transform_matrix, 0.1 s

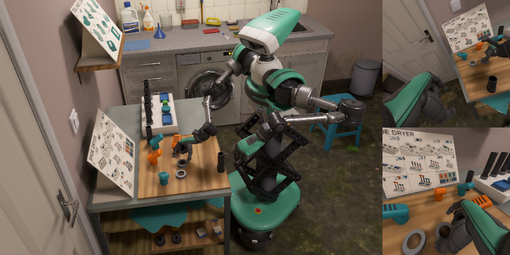R 551 139 50, 43 33 -84, 62 -79 1, 47, tips 14 4 124, 15 90 125, 6 43 74, -10 40 66, -21 39 60. L 336 421 231, 1 -20 -98, -100 -3 0, 29, tips 15 -16 125, 15 -77 126, 7 -44 74, -10 -41 66, -21 -39 59. Base. Camera 766 1347 1118, -18 -79 -58, -96 27 -6
right matrix: 0.655 0.619 0.434 0.551 0.522 -0.786 0.332 0.139 0.546 0.009 -0.838 0.050; gripper: 0.047; thumb: 0.014 0.004 0.124; index: 0.015 0.090 0.125; middle: 0.006 0.043 0.074; ring: -0.010 0.040 0.066; little: -0.021 0.039 0.060
left matrix: 0.026 -1.000 0.006 0.336 -0.978 -0.027 -0.205 0.421 0.205 -0.001 -0.979 0.231; gripper: 0.029; thumb: 0.015 -0.016 0.125; index: 0.015 -0.077 0.126; middle: 0.007 -0.044 0.074; ring: -0.010 -0.041 0.066; little: -0.021 -0.039 0.059
base: 0.000 0.000 0.000

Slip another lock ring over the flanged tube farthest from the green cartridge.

right matrix: 0.653 0.626 0.427 0.547 0.524 -0.780 0.341 0.139 0.546 0.001 -0.838 0.043; gripper: 0.048; thumb: 0.015 0.003 0.124
left matrix: 0.026 -1.000 0.006 0.336 -0.978 -0.027 -0.205 0.422 0.205 -0.001 -0.979 0.231; little: -0.022 -0.039 0.059
